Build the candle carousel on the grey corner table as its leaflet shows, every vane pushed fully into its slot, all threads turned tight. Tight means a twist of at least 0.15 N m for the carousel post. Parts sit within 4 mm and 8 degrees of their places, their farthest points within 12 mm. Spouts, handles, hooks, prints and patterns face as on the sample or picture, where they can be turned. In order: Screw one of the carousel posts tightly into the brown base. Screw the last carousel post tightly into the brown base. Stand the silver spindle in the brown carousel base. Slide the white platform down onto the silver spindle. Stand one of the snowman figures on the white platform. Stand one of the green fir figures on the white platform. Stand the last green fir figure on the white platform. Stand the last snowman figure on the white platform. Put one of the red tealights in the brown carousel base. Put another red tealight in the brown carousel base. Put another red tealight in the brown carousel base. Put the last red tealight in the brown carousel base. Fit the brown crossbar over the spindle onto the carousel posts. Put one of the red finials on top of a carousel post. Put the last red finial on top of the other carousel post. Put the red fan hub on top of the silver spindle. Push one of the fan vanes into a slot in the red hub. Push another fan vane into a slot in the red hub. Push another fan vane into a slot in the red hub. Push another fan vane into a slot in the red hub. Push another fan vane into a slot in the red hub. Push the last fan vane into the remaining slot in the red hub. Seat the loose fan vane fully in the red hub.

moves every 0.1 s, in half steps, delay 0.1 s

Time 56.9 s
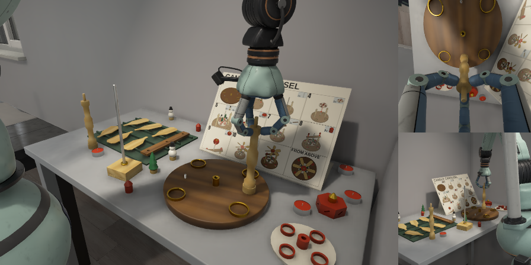C524 R532555377501600500590499543021t500481631i515508631m485508631e466439359

R498502498500606500500
R498502500500606500500
R498502500502608500500
R498502500502608500500
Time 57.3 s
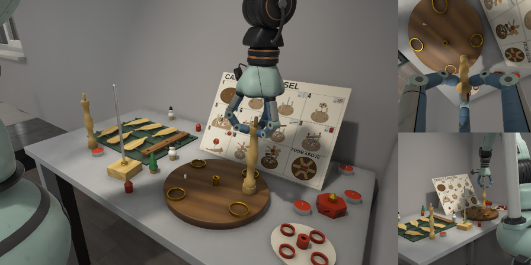C524 R532555377501600500594499465021t500481631i515508631m485508631e466439359

R500502500500606500500
R500502500500606500500
R500502500500608500500
R500502502500608500500
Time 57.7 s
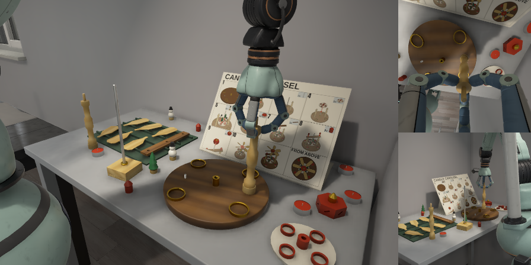C524 R532555377501600500540500408021t500480631i515508631m485508631e466439359

R500502502500606500500
R500502502500604500500
R500502502500606500500
R502502502500608500500
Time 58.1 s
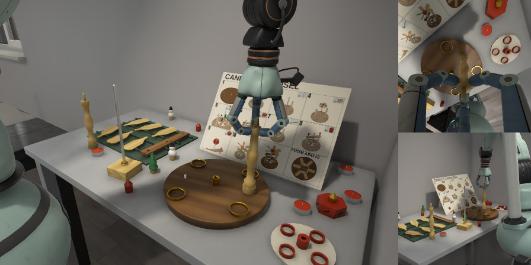C524 R531555377500600500463500407021t500480631i515508631m485508631e466439359

R502500502500608498500
R502500500500580498500
R502500500500540500500
hold
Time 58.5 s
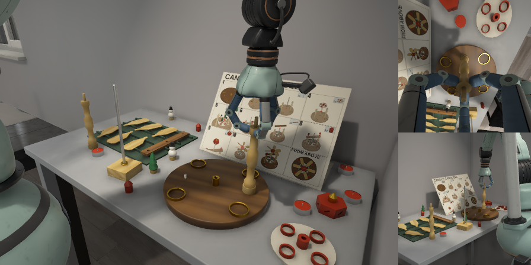C524 R531555377501600500413501450021t500480631i515508631m484508631e466439359

hold
Rt500504498i492496495m508496495
R502502500500490500500t500501499i497499498m503498498
R502502500500450500500t500499500i501500500m499500500
